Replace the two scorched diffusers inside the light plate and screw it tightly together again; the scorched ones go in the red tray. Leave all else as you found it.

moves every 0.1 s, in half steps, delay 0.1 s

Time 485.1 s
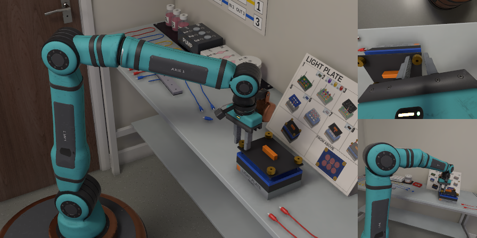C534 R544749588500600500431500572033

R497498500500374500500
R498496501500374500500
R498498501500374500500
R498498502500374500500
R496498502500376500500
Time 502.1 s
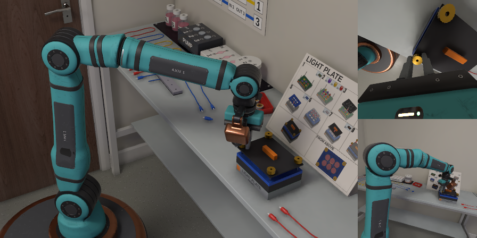C534 R544750588500600500590500456024

R497496502500626500500
R497496503500628500500
R499496502500626500500
R497496501500598500500
R498496502500554500500
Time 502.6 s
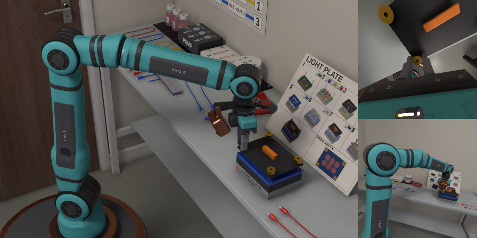C534 R544750588500600500520500402024

hold
hold
hold
R498496502500486500510
R498496502500468500500
R498496502500432500500
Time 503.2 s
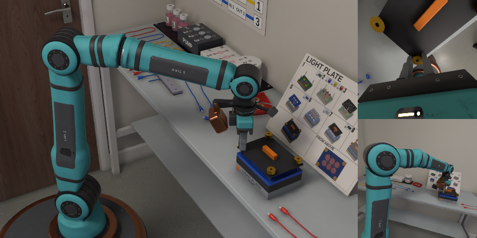C534 R544750588500600500498500400030

R498496500500400500500
R498496500500380500500
R497498501500374500500
R497498501500374500500
R497498503499374499500
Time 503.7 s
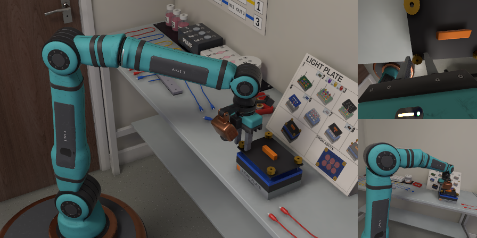C534 R544749588500600500568500426034

R498496501499374498500
R496498502499374498500
R498498500500374500500
R496498500500374500500
R498496502500374500500
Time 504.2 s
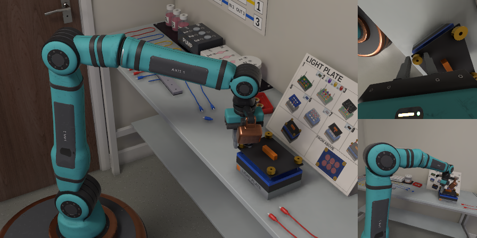C534 R544749588500600500600500509034

R497496501501374498500
R497496501501374498500
R497498500500374500500
R497498502500374500500
R499498503500374500500
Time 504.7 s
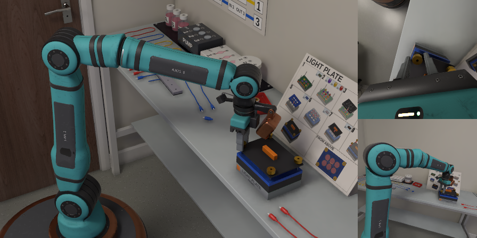C534 R544749588500600500545499589034

R498498500500374500500
R498498500500374500500
R498498501500374500500
R497496501500374500500
R497496500500374500500
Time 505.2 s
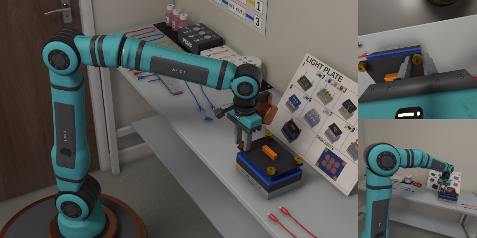C534 R544750589500600500439500579034

R497496500502374499500
R496498502503374501500
R496498501500378500500
R498498500500412500500
R498496500500454500500
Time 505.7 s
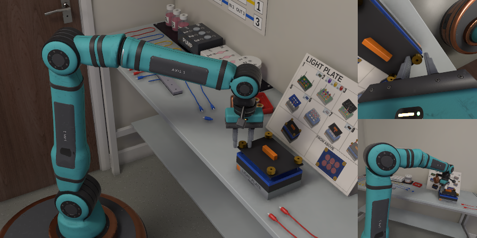C534 R544749589500600500401500490034

hold
R498498501
hold
hold
hold
R497496501498514499466
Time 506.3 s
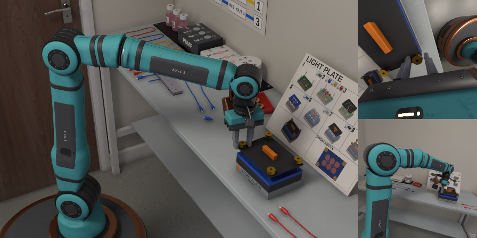C534 R544749588500600500405500470034

R497496501498532499500
R498498501498568499500
R498498502500600500500
R498498502500620500500
R498498502500626500500
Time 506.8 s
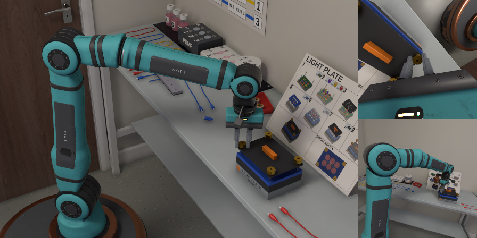C534 R544749588499600500402500517023

R498498501500626500500
R498498501500626500500
R497498503500626500500
R496498502500626500500
R497498501500626500500
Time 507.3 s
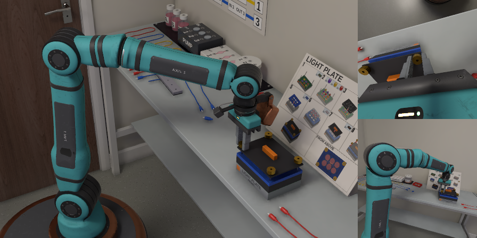C534 R544749588500600500463500593023

R498498501500626500500
R498498502500626500500
R496498503500626500500
R497498503500626500500
R497498502500626500500
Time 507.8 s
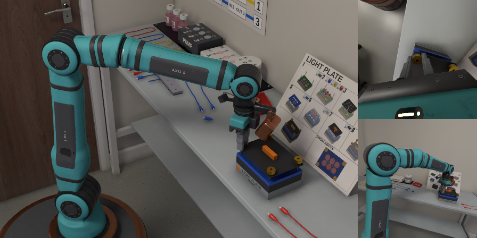C534 R544749588500600500559500580023

R497498503500626500500
R498498503500626500500
R497498503500628500500
R498498501500628500500
R498498502500628500500
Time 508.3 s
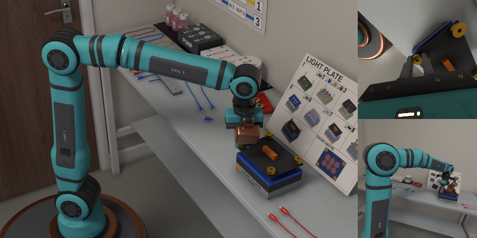C534 R544750588501600500600499492023

R498498500500628502500
R498498501501628502500
R496498501500628500500
R496498501500628500500
R496498502500624500500
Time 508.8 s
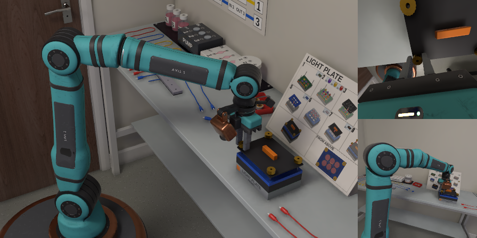C534 R544750588500600500546499411024

R497498501502590501500
R498498502500548500500
hold
hold
hold
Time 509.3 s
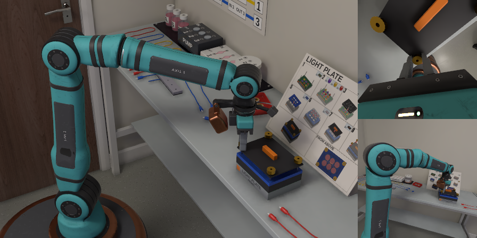C534 R544750588500600500497500400023

R498498502500500500512
hold
hold
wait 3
R498470500
R498446502500496498500
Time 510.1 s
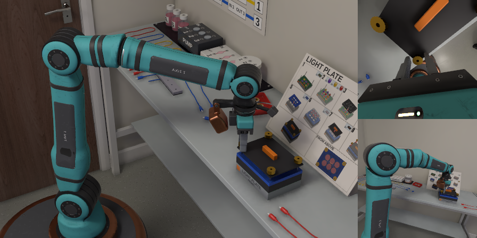C534 R544750588500600500497500400035

R500438502500468498500
R504454506500434500500
R514468508500406500500
R522478514500394500500
R526484517500388500500
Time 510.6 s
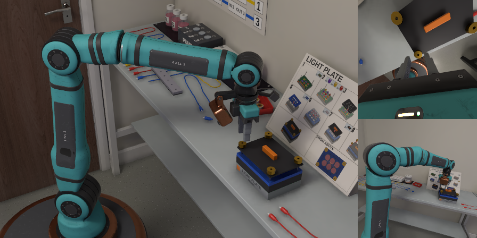C534 R545740589500600500531500405035

R528490520500386500500
R531494519500386500500
R531496518500388500500
R532500519500388500500
R530500519499388498500
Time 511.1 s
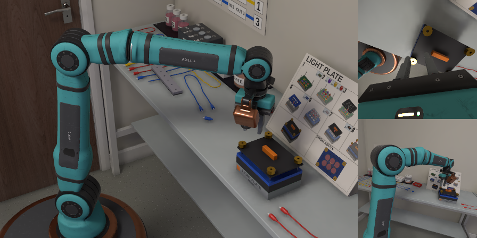C534 R553738593500600500594501466035

R530502519500386498500
R530504519500386500500
R531506519500386500500
R531506519501388498500
R529510518501390498500
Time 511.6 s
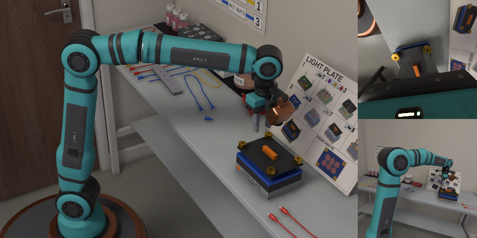C534 R560739597499600500584501554035

R525512515501398499500
R516512511500418500500
R508510507500442500500
R501506504500468500500
hold
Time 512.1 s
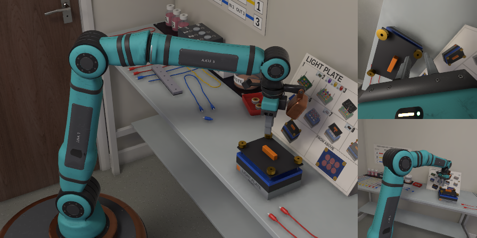C534 R566742600499600500526500597035

hold
hold
R498508500
R498520500
R498530500
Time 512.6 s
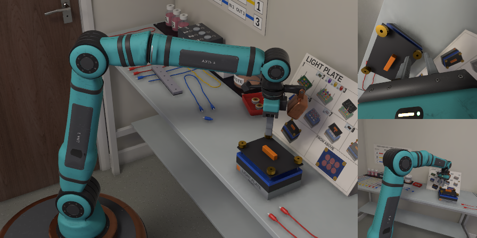C534 R566744600499600500520500598035

R496532501
R496522501
hold
hold
hold
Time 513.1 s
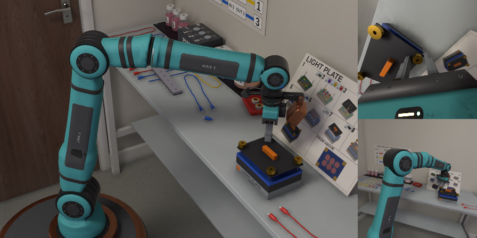C534 R566749600499600500520500598035

R498496500502514498465
R498496500502532498500
R496496501500568498500
R496496501500600500500
R496496502500620500500
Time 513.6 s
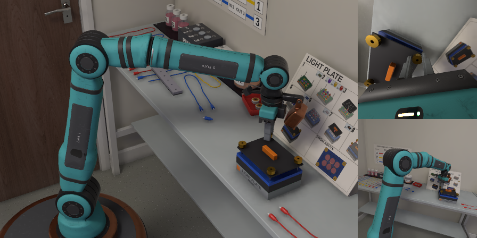C534 R566749600500600500546500589023

R497498499500624500500
R497498500500624500500
R497498501500626500500
R497498501500626500500
R498498502500626500500
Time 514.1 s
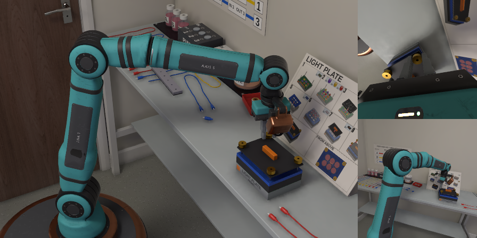C534 R566749600500600500598500519023

R498498500500626500500
R498498500500626500500
R498498501500626500500
R498498501500626500500
R499498501500626500500
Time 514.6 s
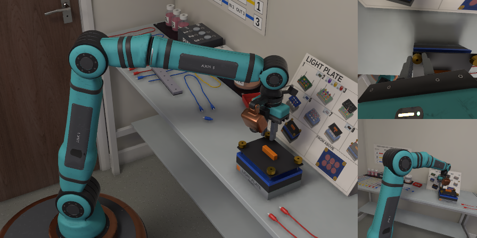C534 R566749600500600500561500421024

R497498501500592500500
R498496499500548500500
hold
hold
hold
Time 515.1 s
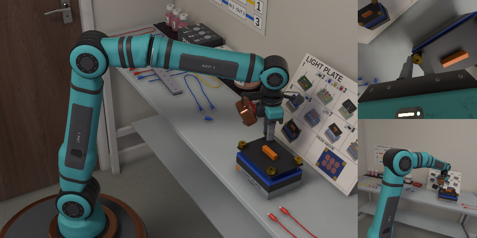C534 R566749600500600500515500401024

R498496500500500500512
hold
hold
R498498502
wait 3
R498470502500500498534
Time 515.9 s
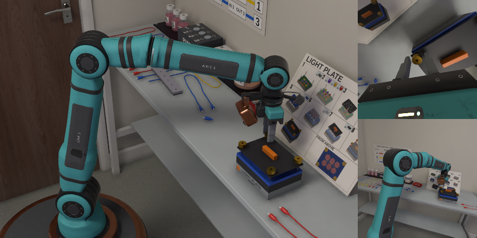C534 R566749600500600500515500401036

R498442500
R496418485
R494414469500498500500
R493418448
R491424436
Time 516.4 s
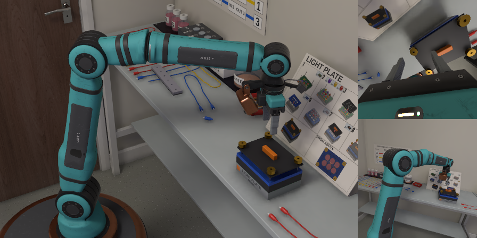C534 R566735596500600500515500401070

R489430425
R490436423
R490454436498502500500
R493474452
R496490475
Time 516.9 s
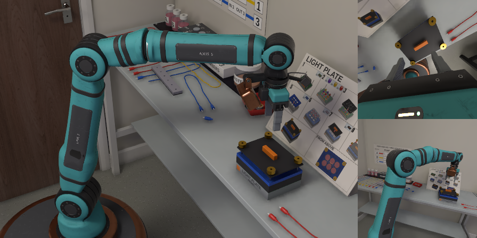C534 R564722580500600500515500401070

hold
hold
R496496501500500500500
hold
R496498501500498500466
R489504504500482500500
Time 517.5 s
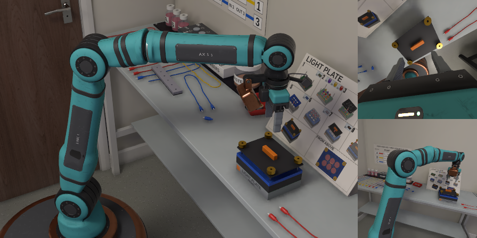C534 R564721578500600500515500401070

R482512509500460500500
R469524517500430500500
R459532522500404500500
R449540525500388500500
R450542526500382500500
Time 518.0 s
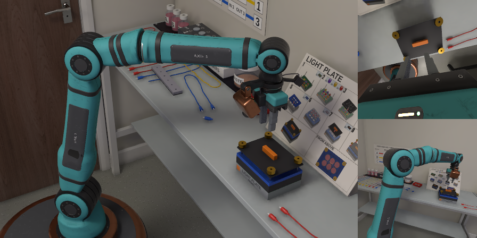C534 R559726580500600500552500414036

R449542527500382500500
R451544528500382500500
R452544526500384500500
R456544522500390500500
R467536517500410500500
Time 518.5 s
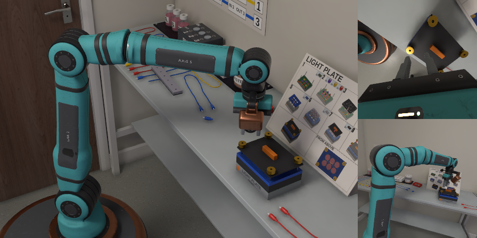C534 R548736586500600500600500492036

R479526510500436498500
R488514505500464498500
hold
hold
hold
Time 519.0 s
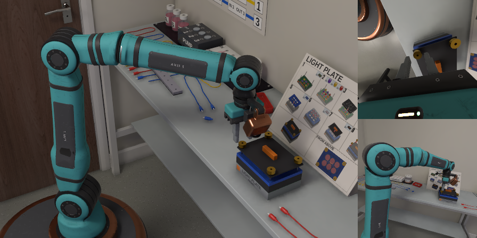C534 R544743588500600500592500539036

R498508499
R498520499
R500530500
R499532502
R497522501
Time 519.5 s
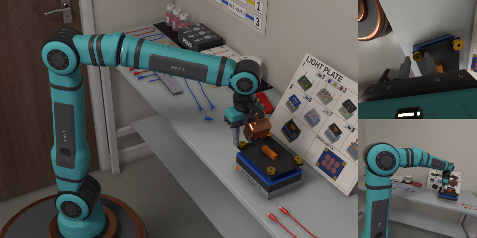C534 R544747588500600500592500539036

hold
hold
hold
hold
R499498502500514500464
R499498502500534500500
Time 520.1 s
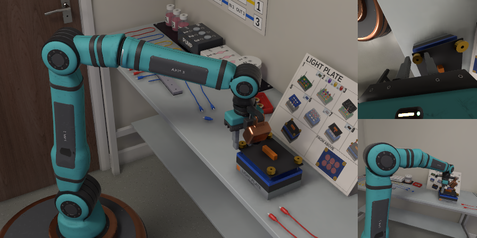C534 R544749588500600500592500539036

R497498501499570502500
R497498501500600500500
R498498502500622500500
R498498502500628500500
R498498500500628500500
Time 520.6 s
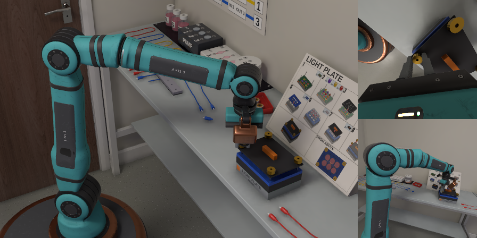C534 R544749588500600500598500482024

R498498501500628500500
R498498501500628500500
R499498501500628500500
R499498502500614500500
R497498501500572500500
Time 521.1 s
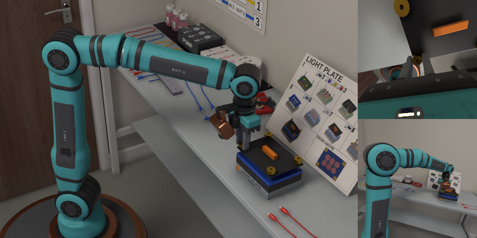C534 R544749588500600500536500407024

R498496502502532500500
hold
hold
R498496500500502500512
hold
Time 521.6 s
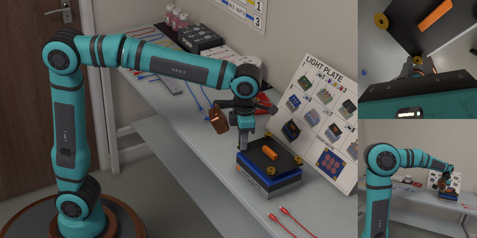C534 R544749588500600500506500400024

hold
hold
hold
hold
R496474502500500500534
R500448500
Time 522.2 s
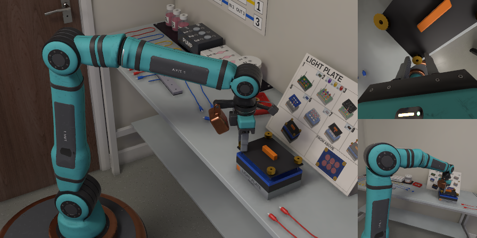C534 R544749588500600500505500400046

R510424494
R527418487
R543418476
R555422471
R564428465
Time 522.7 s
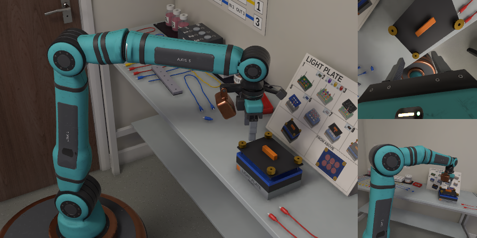C534 R549734586500600500505500400070

R566436465
R557454471
R543472478
R523488489
hold
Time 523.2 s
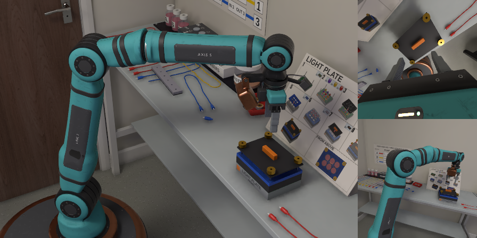C534 R563721578500600500505501400070

hold
hold
hold
hold
hold
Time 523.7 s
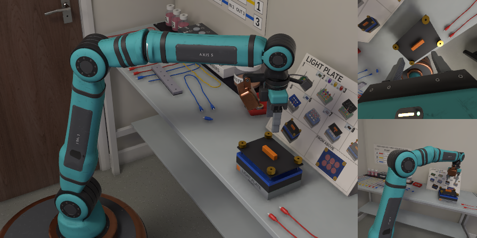C534 R564721578500600500505500400070

hold
hold
hold
hold
hold
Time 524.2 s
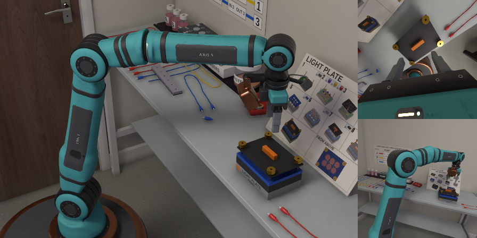C534 R564721578500600500505500400070

done
